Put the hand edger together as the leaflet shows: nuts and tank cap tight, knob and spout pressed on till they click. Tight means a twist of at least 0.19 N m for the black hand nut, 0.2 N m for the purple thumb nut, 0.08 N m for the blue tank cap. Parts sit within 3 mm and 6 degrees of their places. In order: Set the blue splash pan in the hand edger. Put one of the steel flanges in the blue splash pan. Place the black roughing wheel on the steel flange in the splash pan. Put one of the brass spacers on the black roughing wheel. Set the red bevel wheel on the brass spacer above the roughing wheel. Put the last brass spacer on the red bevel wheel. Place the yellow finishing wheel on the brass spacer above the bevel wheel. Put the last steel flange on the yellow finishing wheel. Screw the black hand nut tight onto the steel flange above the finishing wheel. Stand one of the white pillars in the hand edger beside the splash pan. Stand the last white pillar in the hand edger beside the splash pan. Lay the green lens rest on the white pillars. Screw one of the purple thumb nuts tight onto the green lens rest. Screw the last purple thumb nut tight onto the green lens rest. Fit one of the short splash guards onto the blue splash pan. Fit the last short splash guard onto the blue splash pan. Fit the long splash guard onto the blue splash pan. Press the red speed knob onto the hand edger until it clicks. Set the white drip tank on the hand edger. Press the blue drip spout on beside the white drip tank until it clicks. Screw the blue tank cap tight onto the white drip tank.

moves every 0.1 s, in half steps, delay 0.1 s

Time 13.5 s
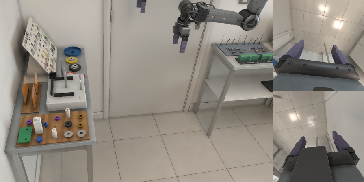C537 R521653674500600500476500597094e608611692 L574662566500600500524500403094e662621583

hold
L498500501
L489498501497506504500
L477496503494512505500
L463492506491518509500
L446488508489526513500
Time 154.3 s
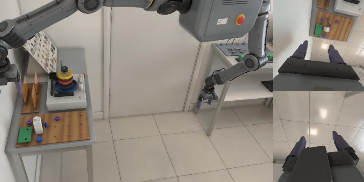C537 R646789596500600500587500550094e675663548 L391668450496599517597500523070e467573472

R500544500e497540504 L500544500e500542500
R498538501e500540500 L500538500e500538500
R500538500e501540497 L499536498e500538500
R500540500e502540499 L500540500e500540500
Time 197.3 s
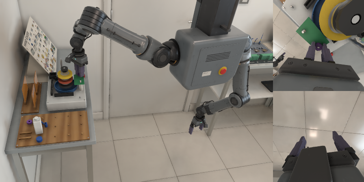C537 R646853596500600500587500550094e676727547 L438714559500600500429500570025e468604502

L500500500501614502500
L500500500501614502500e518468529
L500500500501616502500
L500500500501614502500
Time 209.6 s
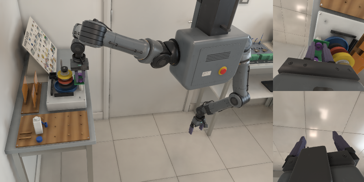C537 R646853596500600500587500550094e676727547 L441713543500600500401500485026e470611483

L500504500500618500500
L500504500500618500500e508472520
L500504500500618500500
L499504498500618500500
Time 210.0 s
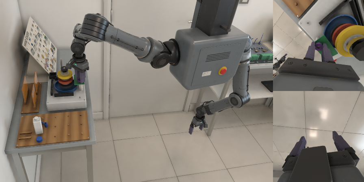C537 R646853596500600500587500550094e676727547 L442714543500600500427500568026e472605486

L499504498500618500500
L499504498500618500500e508472528
L500504500500618500500
L498504501500618500500
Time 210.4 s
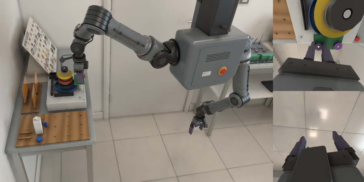C537 R646853596500600500587500550094e676727547 L442714543500600500507500600026e474599491

L498504501500618500500
L498504501500618500500e512474532
L498502501502618499500
L498502501502618499500e508486519
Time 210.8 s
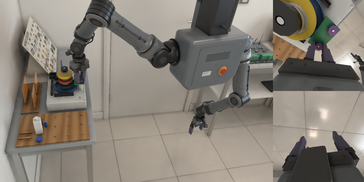C537 R646853596500600500587500550094e676727547 L442714543500600499583500556026e476593497

L498502501500618500500e503492510
L498502501500618500500e497502499
L498502501502618499500e498500501
L498502501502618499500e498502501
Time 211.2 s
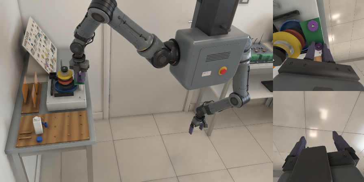C537 R646852596500600500587500550094e676727547 L441714543500600499596500471026e477592500

L498502501500616500500
L500502500500608500500
L500502500500566500500
L500502500500522500500
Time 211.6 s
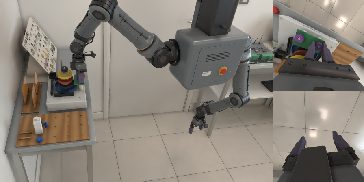C537 R646853596500600500587500550094e676727547 L441714543500600500539500408026e478590503

hold
L500502500500500500500
L500502500500500500510
hold
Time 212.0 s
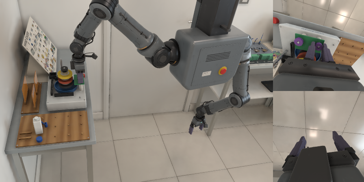C537 R646852596500600500587500550094e676727547 L441714543500600500529500404026e479589504

hold
hold
hold
hold
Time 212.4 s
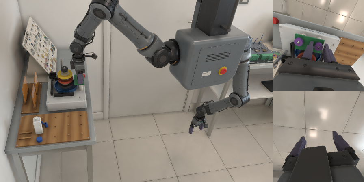C537 R646853596500600500587500550094e676727547 L441714543500600500529500404036e478589504

L500500500500490500500
L500500500500450500500
L500500500500406500500
L500498500500388500500
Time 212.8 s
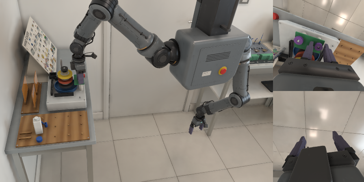C537 R646852596500600500587500550094e676727547 L441714543500600500545500411036e478590502

L500498500500384500500
L501500502498384501500
L501500502498384501500
L500500500500384500500
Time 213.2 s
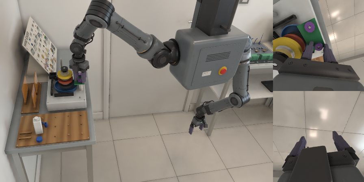C537 R646852596500600500587500550094e676727547 L441714543500600500597499478036e475596495

L500500500500384500500
L500500500498384501500
L500500500498384501500
L500502500500382500500
